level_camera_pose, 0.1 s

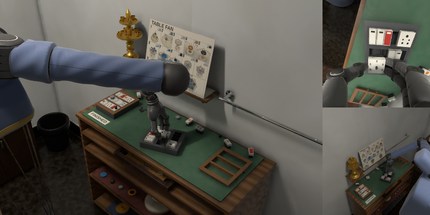R -9 1128 1437, 22 97 -5, 35 -3 94, 39, tips 0 -31 176, 15 31 178, -15 31 178. Base. Camera 1238, -1 56 83, 100 1 0
R498782609522597495535497594039t500500500i500500500m500500500 B500500500

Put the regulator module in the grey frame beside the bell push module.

R496783609521598494536498593024t500517495i500486496m500486496
